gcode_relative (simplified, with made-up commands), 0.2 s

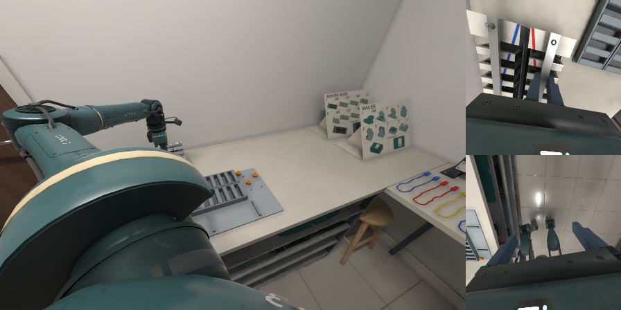R 398 -124 313, 0 0 -100, 0 -100 0, 110. L 171 705 133, 0 0 -100, -25 -97 0, 14. Base. Head 54 36. Camera 81 71 539, 48 65 -59, 81 -59 0

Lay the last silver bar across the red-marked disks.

T2 G91 G1 X0.2 Y-0.5 Z-1.2 A0.0 B0.0 C0.0 S0.0
